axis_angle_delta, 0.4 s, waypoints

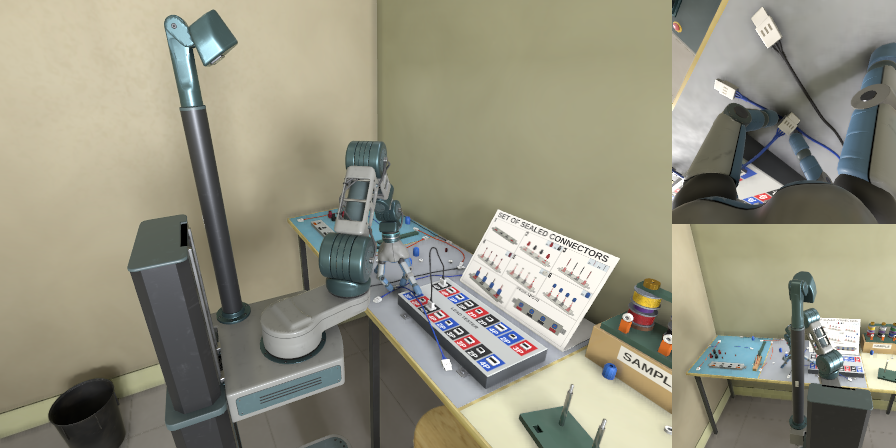R 482 248 25, 2 -20 -98, 100 10 0, 29, tips 0 -24 157, 124 0 138, 0 24 158, -124 0 138. Base. Camera -63 -686 731, 31 86 -40, 93 -36 -5

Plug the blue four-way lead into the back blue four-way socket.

position: 0.0 0.0 -0.2; rotation: 0.91 -0.42 -0.05 0.1; gripper: 1.9; thumb: 0.0 0.5 0.0; index: 0.0 0.0 0.0; middle: 0.0 -0.5 0.0; ring: 0.0 0.0 0.0
base: 0.0 0.0 0.0
